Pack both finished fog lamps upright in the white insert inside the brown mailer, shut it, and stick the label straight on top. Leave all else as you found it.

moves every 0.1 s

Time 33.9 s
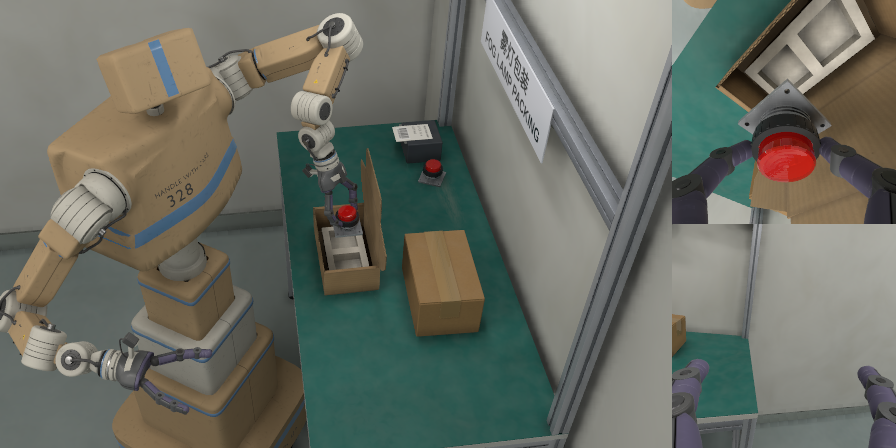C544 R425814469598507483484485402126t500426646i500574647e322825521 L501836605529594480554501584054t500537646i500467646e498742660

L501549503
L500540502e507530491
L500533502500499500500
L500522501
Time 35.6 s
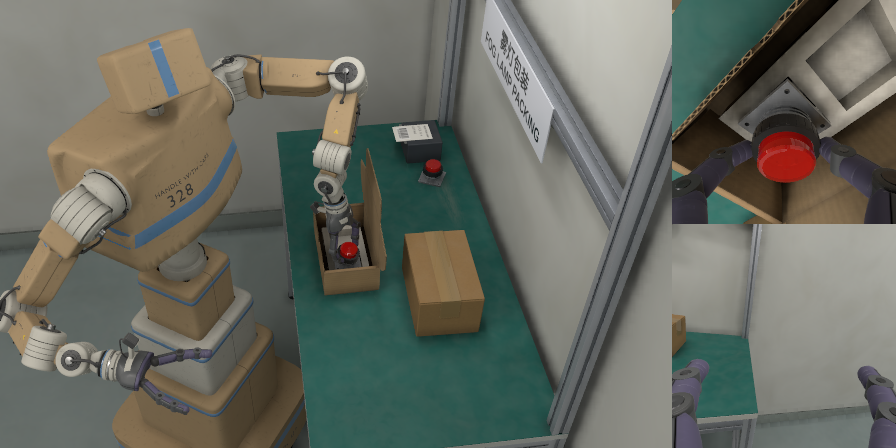C544 R425814468598507483484485402126t500426646i500574647e322825521 L502866605517598491554498584054t500537646i500467646e502763652

R499498502 L503502499
L503501499499500498500
L501502500498500496500
L498504501497501495500
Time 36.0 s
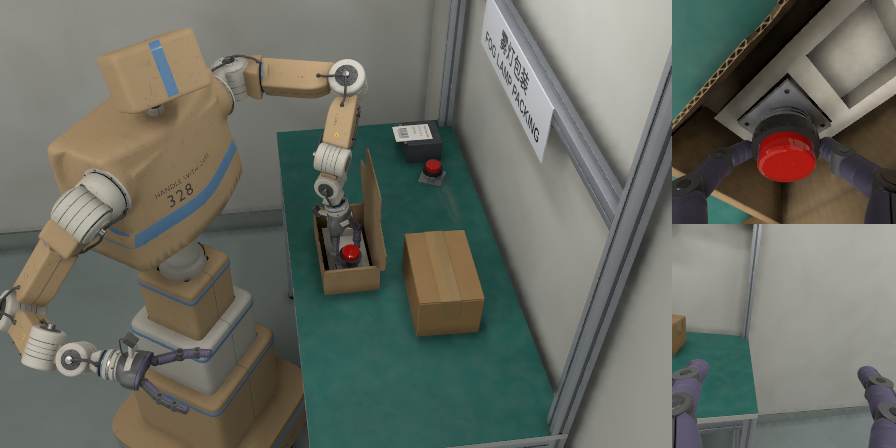C544 R425814469598507483484485402126t500426646i500574647e322825521 L503868604521597489554498584054t500537646i500467646e502765651

L497505503495500494500
L496507504495500493500e501515508
L496508504495500494500e501516509
L497508503497500496500e501514506
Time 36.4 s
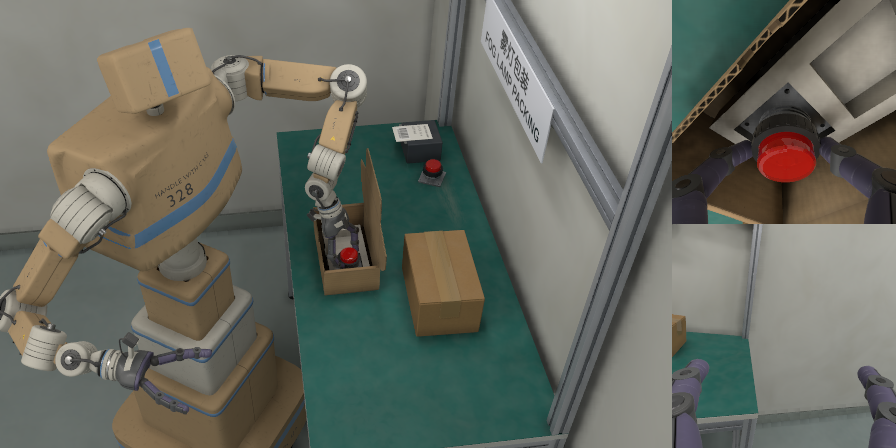C544 R425814469598507483484485402126t500426646i500574647e322825521 L502871605528595483554499584054t500537646i500467646e502770654

L498508502
L499506501499500499500
L499503501
hold
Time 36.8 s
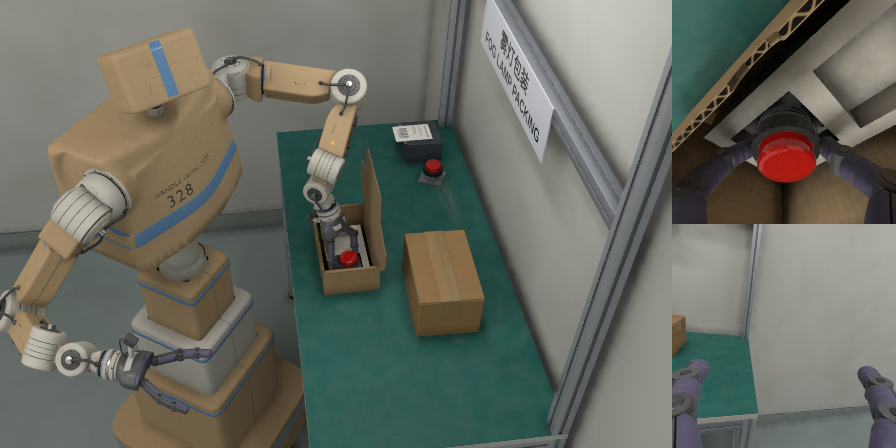C544 R425814469598507483484485402126t500426646i500574647e322825521 L501874605530594482554499584054t500537646i500467646e502773655

L499499501
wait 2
L500499501t500486498i500519496
Lt500495499i500507499
Lt500501500i500499500
Lt500503500i500497500
Lt500505500i500495500
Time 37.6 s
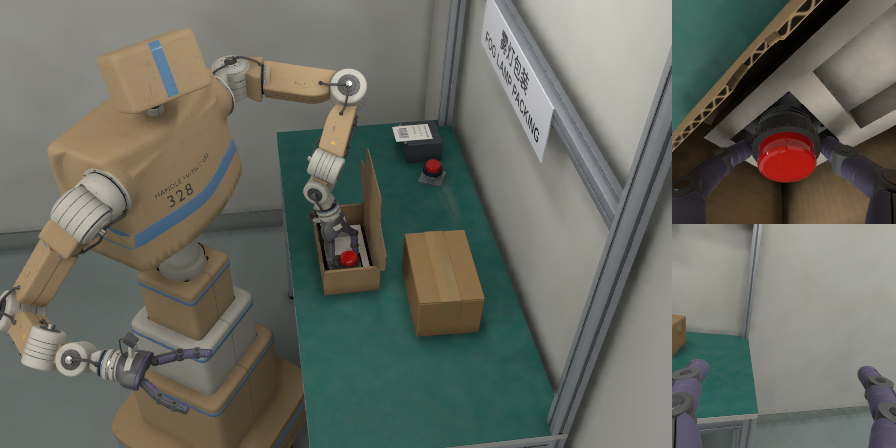C544 R425814469598507483484485402126t500426646i500574647e322825521 L502874605530594482554499584058t500539646i500465646e502773655

Lt500506500i500492500
Lt500503500
Lt500499500i500496500
Lt500498500
Lt500499500
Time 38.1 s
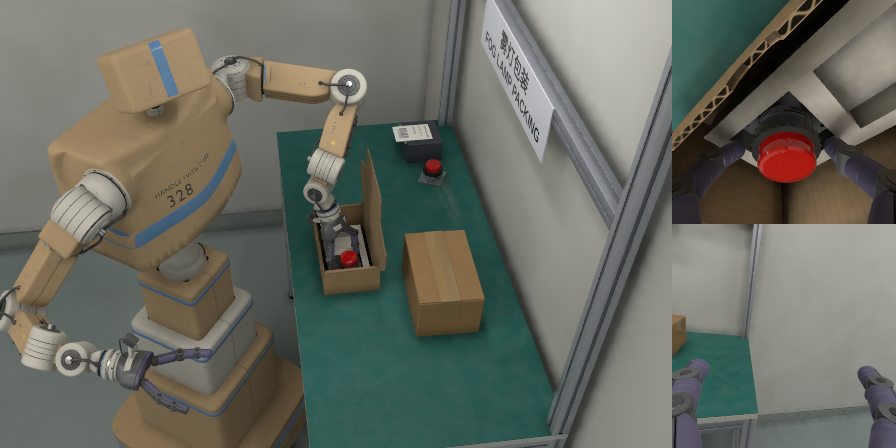C544 R425814469598507483484485402126t500426646i500574647e322825521 L502874605530594482554499584068t500543646i500458646e502773655

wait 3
L499497501
L499495501
L499487501
L499479502
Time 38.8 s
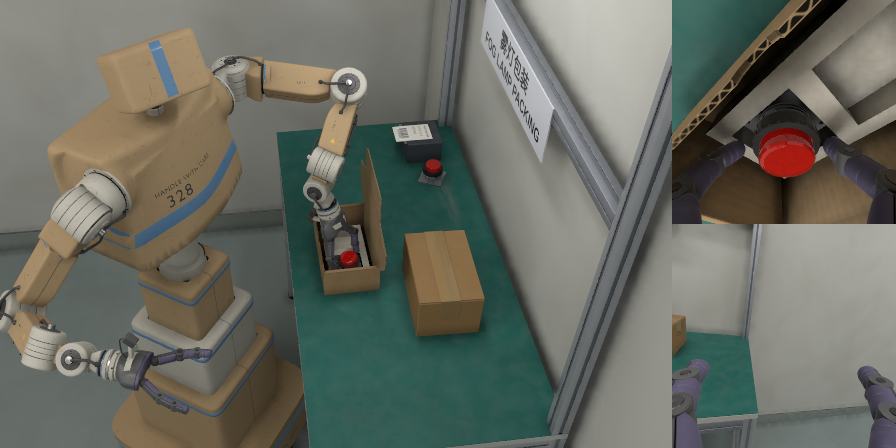C544 R425814469598507483484485402126t500426646i500574647e322825521 L501873605530594482554499584068t500543646i500458646e503772655

L499469503
L499462506501499501500t500505500i500495500
L499464515501497502500e499471513
L499470526501495503500e498474526
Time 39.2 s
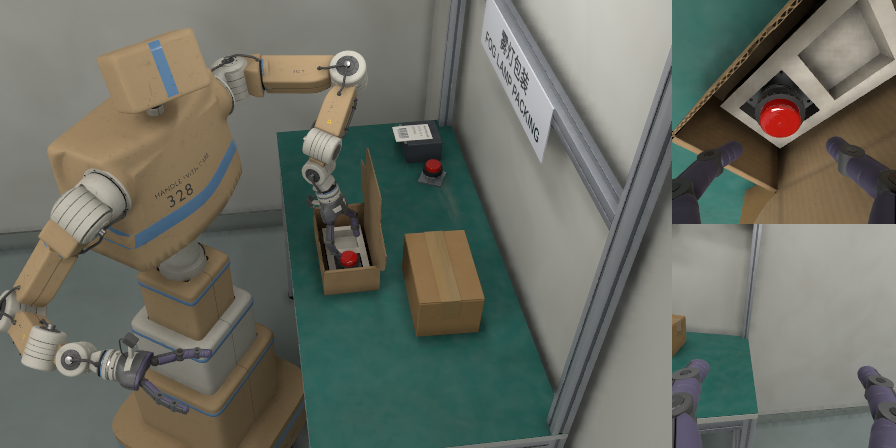C544 R425814468598507483484485402126t500426646i500574647e322825521 L501858608529594483553499585075t500546646i500455646e503761659

L497482540500493505500e497486540
L496493550501491506500e494494550
L496499556501490506500e490501555
L495501557502490506500e485511561
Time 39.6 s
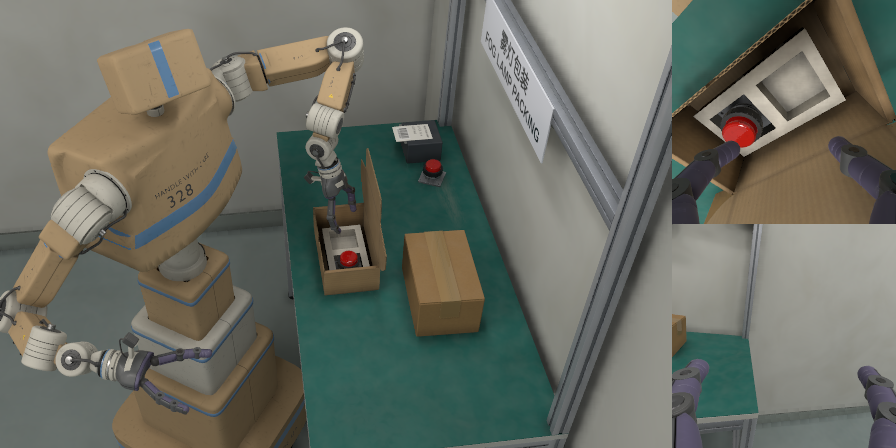C544 R425814469598507483484485402126t500426646i500574647e322826521 L500854627524596487542502591078t500547646i500453646e500758679

L495501557502490506500
L495503558503489506500
L494502557503489505500
L494501557502489504500
